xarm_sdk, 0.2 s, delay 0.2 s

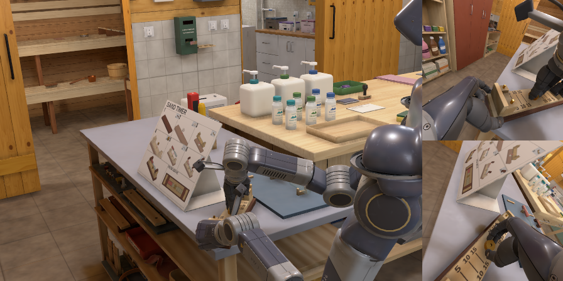R 597 -198 848, 1 1 -100, 48 -88 0, 17, tips 14 30 124, 24 61 125, 6 62 125, -10 42 56, -22 42 51. L 572 -71 827, 16 -75 -64, -98 -20 0, 35, tips 15 -12 124, 15 -79 125, 6 -45 63, -10 -43 56, -22 -42 51. Base. Camera -52 979 1494, 49 -82 -31, -86 -50 -5
right.set_servo_cartesian([597.0, -197.7, 847.6, -179.8, -0.5, 28.5])
right.set_gripper_position(149)
right.move_thumb(14.0, 29.9, 124.1)
right.move_index(24.4, 61.1, 125.1)
right.move_middle(6.1, 62.3, 125.3)
right.move_ring(-9.7, 41.7, 56.2)
right.move_little(-21.9, 41.8, 50.6)
left.set_servo_cartesian([571.7, -71.5, 826.7, -179.9, -50.0, -78.4])
left.set_gripper_position(310)
left.move_thumb(15.1, -12.3, 124.5)
left.move_index(14.9, -79.4, 125.3)
left.move_middle(6.0, -45.3, 62.5)
left.move_ring(-10.3, -43.1, 55.7)
left.move_little(-22.2, -42.1, 50.6)
base.move(0.0, 0.0, 0.0)

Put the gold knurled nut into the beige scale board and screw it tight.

right.set_servo_cartesian([597.0, -197.2, 847.9, -179.9, -0.3, 10.9])
right.set_gripper_position(16)
right.move_thumb(17.5, 49.6, 118.1)
right.move_index(22.4, 51.6, 121.6)
right.move_middle(5.8, 52.4, 121.1)
right.move_ring(-10.7, 43.6, 55.4)
right.move_little(-21.5, 41.9, 50.4)
left.set_servo_cartesian([571.7, -71.5, 825.9, -179.9, -50.0, -78.4])
left.set_gripper_position(175)
left.move_thumb(15.0, -34.2, 121.5)
left.move_index(17.3, -58.9, 122.2)
left.move_middle(6.0, -44.9, 62.7)
left.move_ring(-10.7, -42.6, 55.5)
left.move_little(-21.7, -41.7, 50.9)
